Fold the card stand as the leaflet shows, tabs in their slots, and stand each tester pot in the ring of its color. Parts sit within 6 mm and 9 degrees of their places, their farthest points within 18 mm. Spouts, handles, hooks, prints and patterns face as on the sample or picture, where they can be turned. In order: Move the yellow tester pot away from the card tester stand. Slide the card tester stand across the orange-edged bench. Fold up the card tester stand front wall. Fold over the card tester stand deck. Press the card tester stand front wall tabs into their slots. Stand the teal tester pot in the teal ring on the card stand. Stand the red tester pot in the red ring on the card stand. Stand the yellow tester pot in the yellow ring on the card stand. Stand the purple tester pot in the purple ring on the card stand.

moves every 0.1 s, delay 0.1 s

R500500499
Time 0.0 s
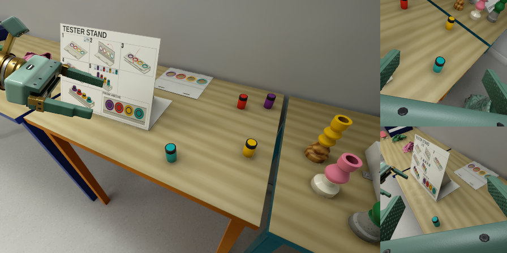C544 R537503308444531577580496560110e622534262 L450558331588546513517496401110e370560265 E511544

R500503500 L500503500
R500510501e503507500 L500510500e497502499
R501519502499500500500e504514502 L501519501e495506499
R501526503e505520504 L501525501499500500500e495511499
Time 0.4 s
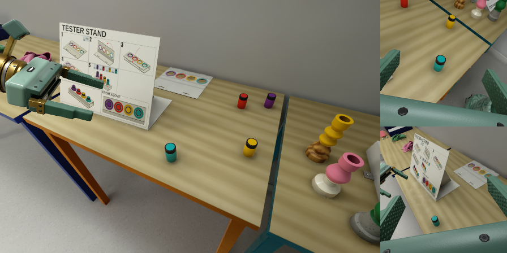C544 R537504307444531576580496560110e622533261 L450559331588546513517496401110e369558264 E511544

R500527502e505522504 L501527501e496515499
R500524499e504520505 L500524499e498518500
R500520498e503518506 L500520498e499521501
R500518498e503516507 L500518499e500525502
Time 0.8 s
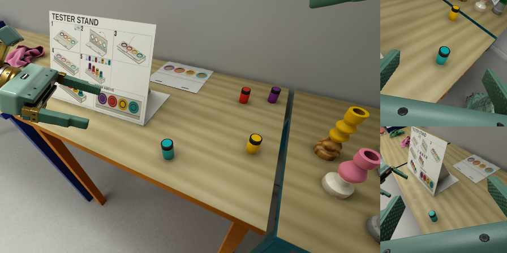C544 R536505303444532576580496560110e623531258 L449560326588547513517495402110e366554259 E511544

R499514497e501513508 L500514499e501527504
R499506496501500500500 L500506498501501500500e501517503
hold
L500498497
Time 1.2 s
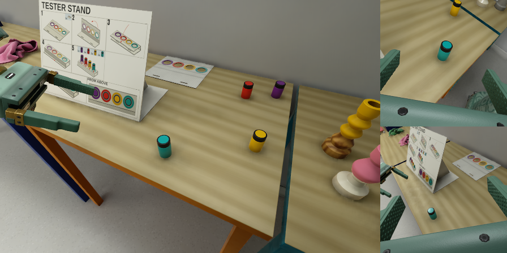C544 R535502298444531577580496560110e623529257 L448557321588546513516496401110e366556255 E511545

R500500499
hold
L500501500
B500500496
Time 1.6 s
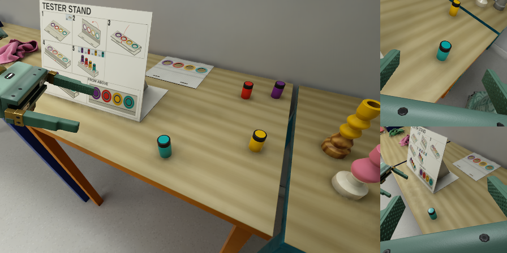C544 R535502298444531576580496560110e623529257 L448557321588546512516496401110e366556255 E511544

B500501486
B500502474
B499503462
B499504452
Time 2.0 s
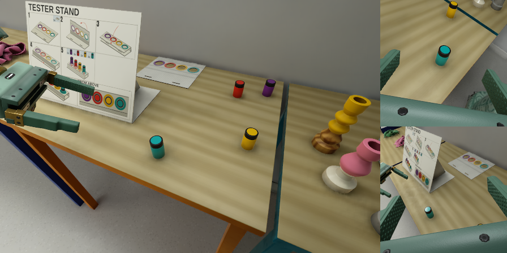C544 R535502298444531576580496560110e622529259 L448558321588546512516496401110e365556254 E511544

B499504443
B499505435
B499505429
B499506424
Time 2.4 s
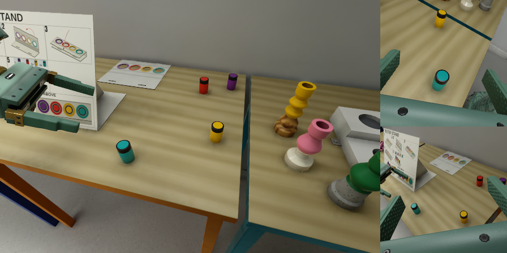C544 R535502298444531576580496560110e622529260 L448558321588546512516496401110e365556252 E511544

B499506421
B499506420
B499506422
B499506425
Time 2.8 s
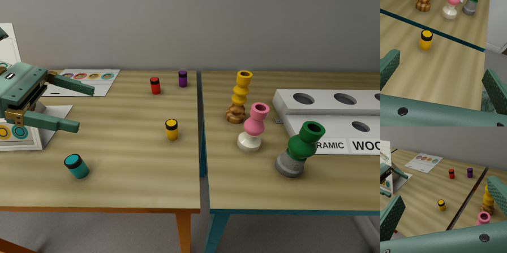C544 R535502298444531576580496560110e623529257 L448557321588546512516496401110e366556256 E511544

B499505429
B500504436
B500504444
B499504454
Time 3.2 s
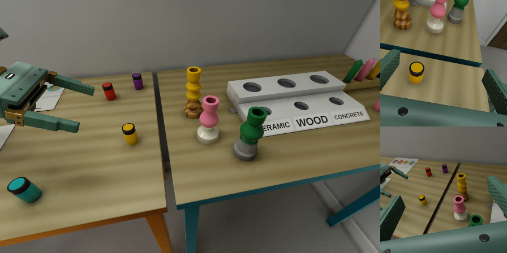C544 R535502298444531576580496560110e622529260 L448557321588546512516496401110e365556253 E511544

B499503464
B500502476
B500501487
hold
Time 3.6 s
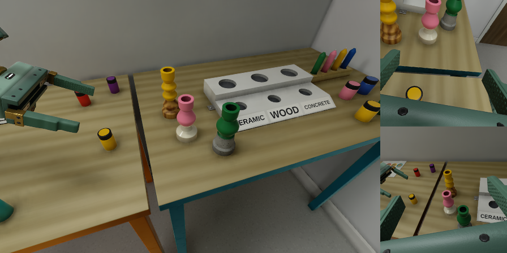C544 R535502298444531576580496560110e623529258 L448557321588547512516496401110e366556255 E511544

hold
hold
hold
E503500
E521498
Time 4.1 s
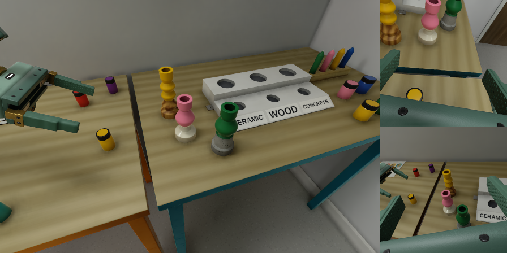C544 R535502298444531576580496560110e623529257 L448558321588546512516496401110e366556256 E511544

E552496
E585493
E609491
E615490
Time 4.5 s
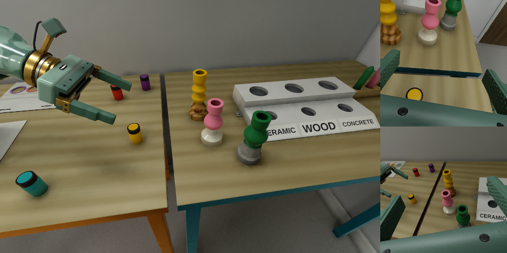C543 R553502285468531589594496535110e626530220 L477558332588546487487496401110e379557293 E527543

E601491
E570494
hold
hold
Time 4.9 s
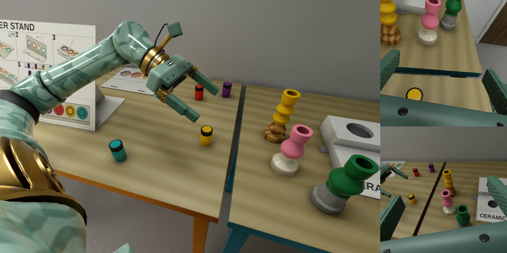C541 R569503262501531595600496500110e615530177 L514559333577546457453496412110e408557331 E548541

hold
hold
hold
hold
L500503502501497501492
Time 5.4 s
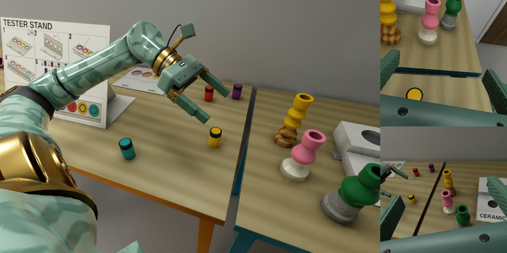C541 R569503261503531595600496498110e614530175 L516559333577546456452496412110e410558332 E549541

L499508504502494503475
L499514507502491504500
L499518509503489506481
L499521510504487507500
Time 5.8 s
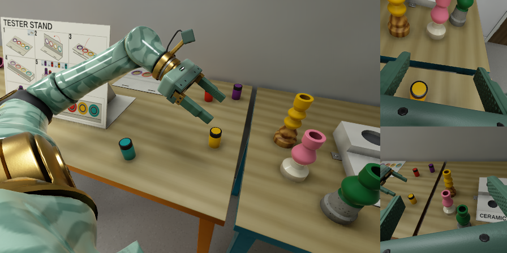C541 R569503261503531595600496498110e614530175 L515564336578552467463496407066e409560330 E549541

L498522511504486507500
L498521511504486507500
L498518510504487506500
L499514507503491505500
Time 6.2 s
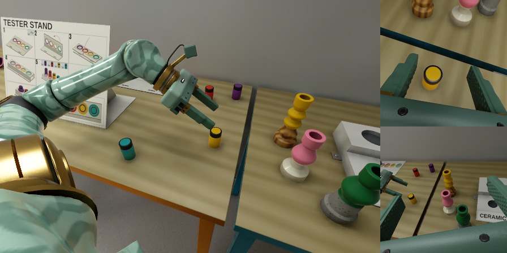C541 R569503261503531595600496498110e614530175 L515573341578562486483499402066e407562328 E549541

L499509504502494503500
L499504502501497502500
hold
hold
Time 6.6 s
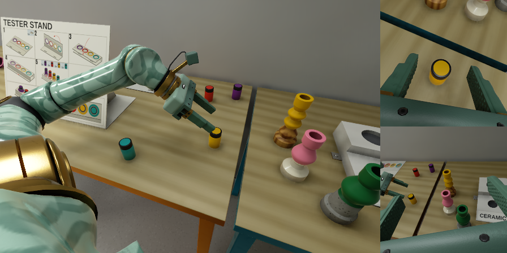C541 R569503261503531595600496498110e614530175 L514576342576564491488500401066e406561328 E549541

hold
L503507499
L507514498500500500495
L510520498
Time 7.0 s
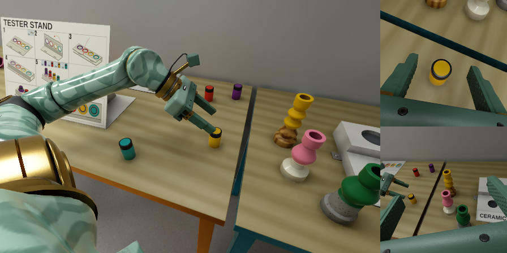C541 R569503261503531595600496498110e614530175 L515578342576564491488500401063e406561328 E549541

L510523498500500500489
L506520499
L502515499
L500508499
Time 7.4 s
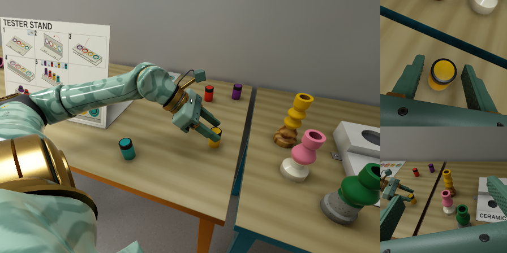C541 R569503261503531595600496498110e614530175 L519587341576564491488500401050e407561329 E549541

hold
hold
L499499500500500500479
hold
hold
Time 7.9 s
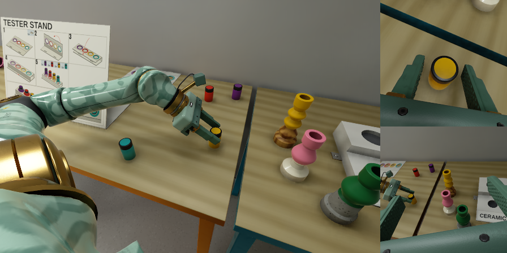C541 R569503261503531595600496498110e614530175 L519588341576564491488500401036e407562328 E549541

hold
L499498499
L495491499
L490482498
L484472497
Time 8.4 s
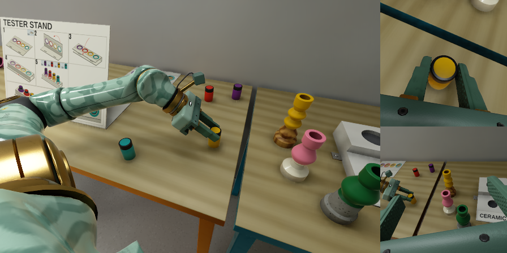C541 R569503261503531595600496498110e614530175 L518587341576564491488500401033e407562328 E549541

L479465497
L472466497500499500500
L464471497
L456480496500498500500
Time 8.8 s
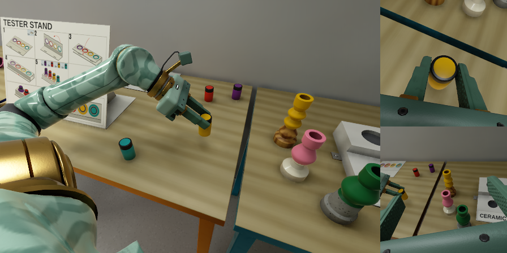C541 R569503261503531595600496499110e614530175 L507572340576564492490500401033e402567321 E549541

L451488495500497500500
L448494495500496500500
L447497495500496501500
L447497495500496501500
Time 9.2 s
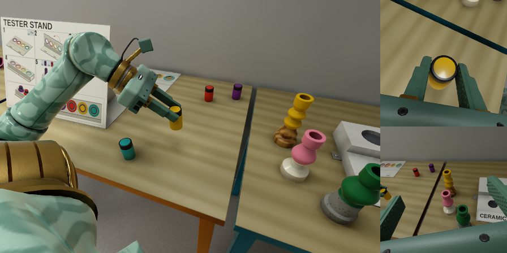C541 R569503261503531595600496499110e614530175 L489568339577564495494500400033e398575310 E549541

L447497495500497501500
L446497496500497500500
L446497496500496500500
L447498495500496500500
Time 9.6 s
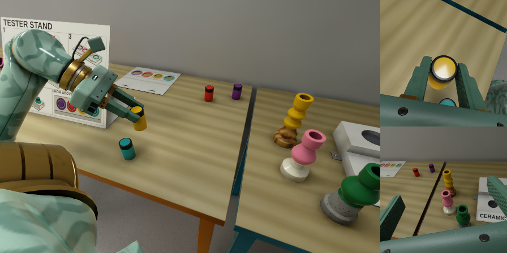C541 R569503261503531595600496499110e614530175 L466567337577564500499500400033e392579293 E549541

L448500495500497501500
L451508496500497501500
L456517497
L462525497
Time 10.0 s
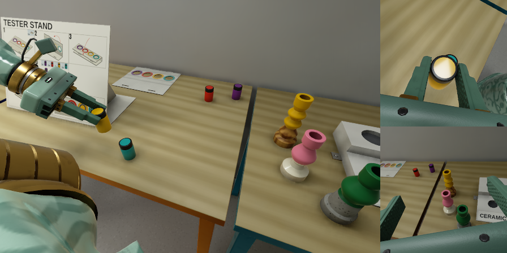C541 R569503261503531595600496499110e614530175 L445568334576564504505500400033e387576278 E549541

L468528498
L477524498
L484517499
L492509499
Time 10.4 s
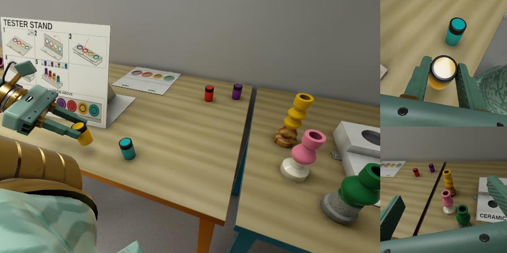C541 R569503261503531595600496498110e614530175 L431579333577564504505500400030e385574265 E549541

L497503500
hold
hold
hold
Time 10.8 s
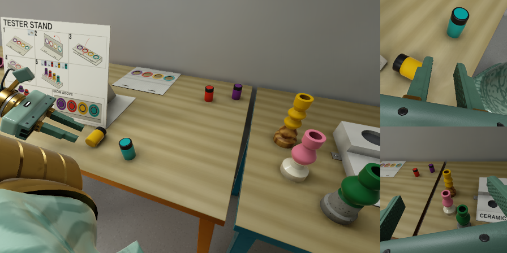C541 R569503261503531595600496498110e614530175 L429581333576564504505500400029e385573265 E549541

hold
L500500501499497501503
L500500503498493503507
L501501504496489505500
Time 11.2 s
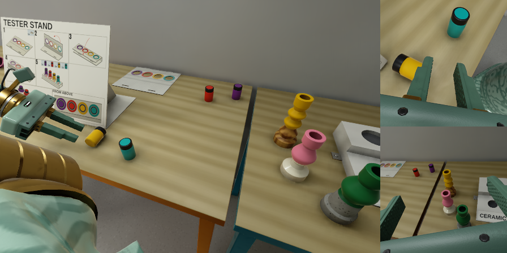C541 R569503261503531595600496498110e614530175 L429581333576565505507500400032e385574265 E549541

L501501505495486506504
L501502506495484507500
L500502507494483507505
L500502507494483507500
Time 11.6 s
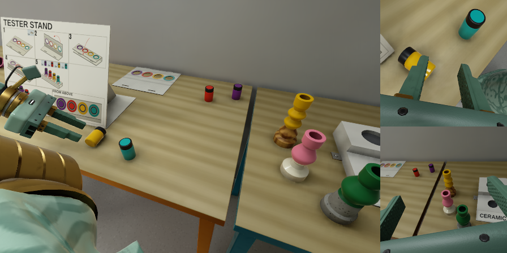C541 R569503261503531595600496498110e614530175 L430582336566573516529494405045e386575264 E549541

L501501506494484507505e501503506
L501501506494484507500e500502506
L500502506494483507505
L500502505494483508500
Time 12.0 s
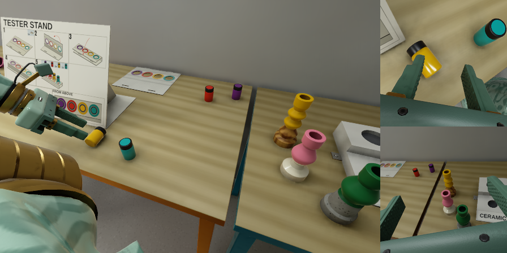C541 R569503261503531595600496498110e614530175 L430582339555580523550490414050e386575266 E549541

L500502505494483508505
L500502505494483507500
L500501505495484507500
L500501505494484507500
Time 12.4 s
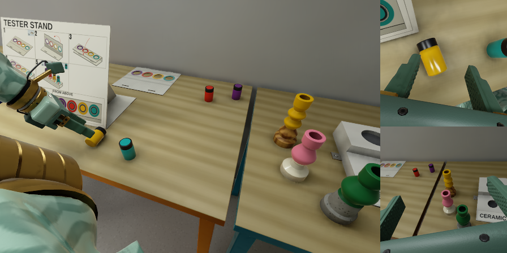C541 R570503261503531595600496498110e614530175 L430583341539588527571490430060e385572270 E549541

L500501505494483507500
L500502505494483507500
L500502504494484508500
L500501503494484507500e497487519
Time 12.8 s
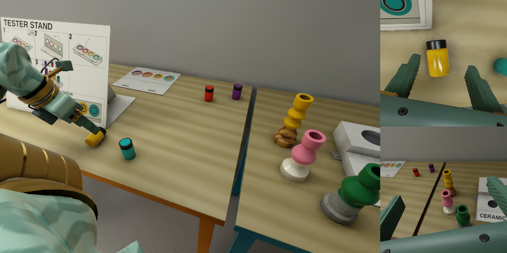C541 R570503261503531595600496498110e614530175 L430584343523594527587493451060e383567276 E549541

L500500503495485506500
L500500503496489505500
L500500501497493504500
L500500500
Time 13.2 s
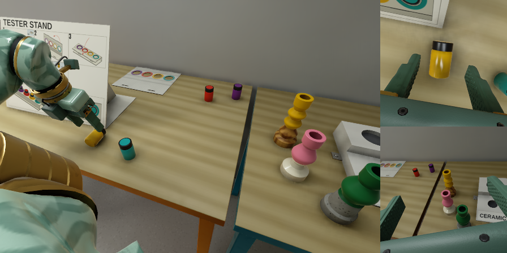C541 R569503261503531595600496498110e614530175 L430584345508597522595499470060e382561284 E549541

L500500500500499500500
hold
hold
L500508502500499500496
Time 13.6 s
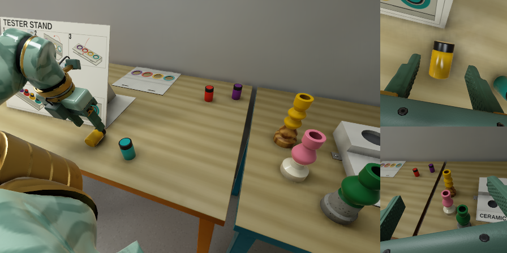C541 R569503261503531595600496498110e614530175 L430584345506597522596500473060e382560285 E549541

L500517505500498500491
L500521507500498500500
L500520506500498500497
L500518505
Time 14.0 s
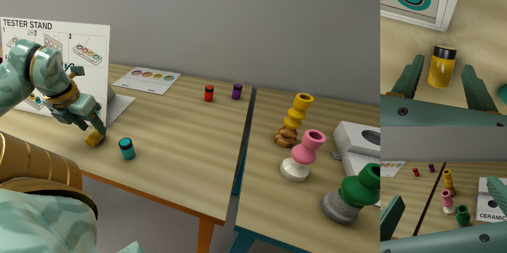C541 R569503261503531595600496498110e614530175 L430590347506597522597500475051e382563285 E549541

L500514503
L500508502
hold
hold
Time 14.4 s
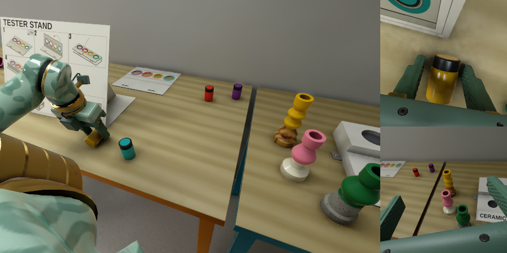C541 R569503261503531595600496498110e614530175 L430596348505597522597500476048e383565284 E549541

L500499500500500500479
hold
hold
hold
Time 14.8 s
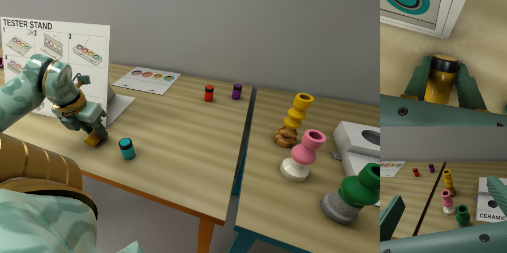C541 R569503261503531595600496498110e614530175 L430596348505597522597500476033e383565284 E549541

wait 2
L500498499
L501491499
L504485500500502500500
L514487503500507500500e503497517
L526493507500513500500
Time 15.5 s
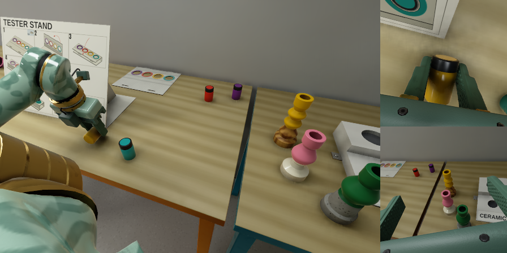C541 R569503261503531595600496498110e614530175 L431593349506597522597500474033e383564286 E549541

L533498509500516500500
L535500509500517500500
L536500508500517500500
L535500508500517499500
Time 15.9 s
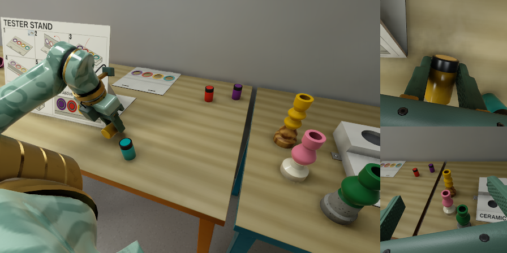C541 R570503261503531595600496498110e614530175 L445592353510598519588500452033e386562298 E549541

L529503507500514499500
L522506505501511499500
L512509503
L504511501500502500511
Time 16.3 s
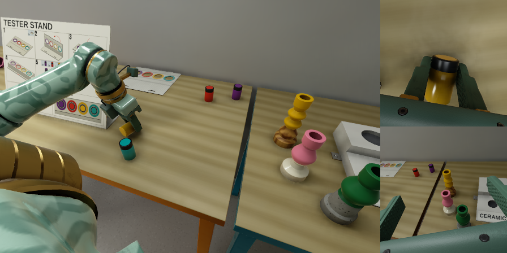C541 R570503261503531595600496498110e614530175 L457594355514597518577500437033e390560308 E549541

hold
L499502499
hold
hold
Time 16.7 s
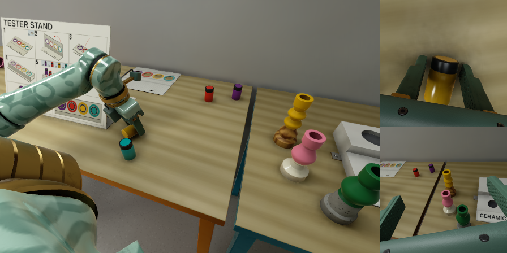C541 R570503261503531595600496498110e614530175 L457597355514598517577500436044e390560309 E549541

L500499500498500502500
L500499500495500504500
L500499499492500507500
L500499499489500509500
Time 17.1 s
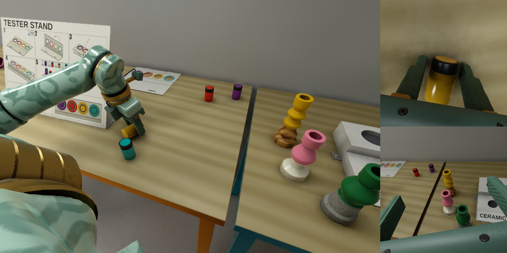C541 R570503261503531595600496498110e614530175 L457597355510599512577500436044e391559311 E549541

L499499499487500510500
L499499499486500511500
L499498499487500512500
L500498499487500512500
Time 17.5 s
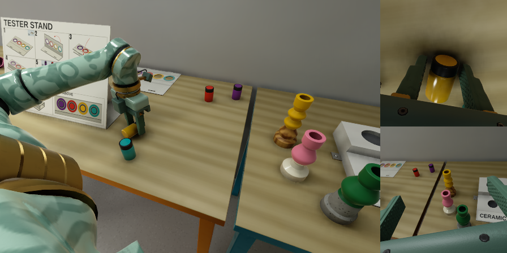C541 R570503261503531595600496498110e614530175 L457596355495600493577500436044e397550321 E549541

L501499499487500511500
L501499500486500511500
L501500500486500511500
L501500501487500511500
